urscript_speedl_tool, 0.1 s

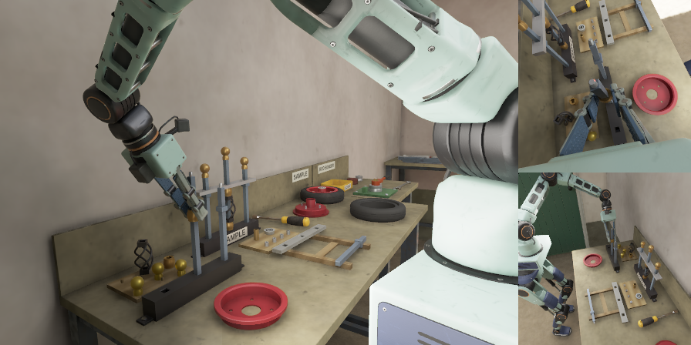R -149 182 698, 33 82 46, 82 -1 -57, 27. Base. Camera 369, 0 15 99, 100 3 0

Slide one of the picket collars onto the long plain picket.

speedl(in_tool([-0.096, 0.003, 0.143, 0.00, 0.00, 0.00]), a=5)
rq_move(254)
set_base([0.000, 0.000, 0.00])
